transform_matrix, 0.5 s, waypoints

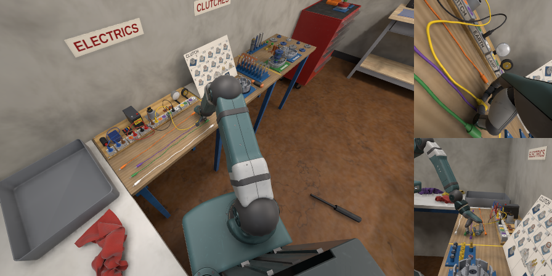R 720 -41 850, 15 -31 -94, 94 35 3, 3, tips 17 32 106, 18 57 108, 6 43 74. Base. Camera 9 151 1629, 56 -18 -81, -30 -95 0
matrix: -0.315 0.937 0.150 0.720 0.885 0.347 -0.310 -0.041 -0.343 0.035 -0.939 0.850; gripper: 0.003; thumb: 0.017 0.032 0.106; index: 0.018 0.057 0.108; middle: 0.006 0.043 0.074
base: 0.000 0.000 0.000

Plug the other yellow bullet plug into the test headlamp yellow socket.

matrix: -0.315 0.937 0.151 0.719 0.885 0.348 -0.310 -0.042 -0.343 0.036 -0.939 0.847; gripper: 0.000; thumb: 0.020 0.054 0.094; index: 0.023 0.037 0.094; middle: 0.006 0.043 0.071
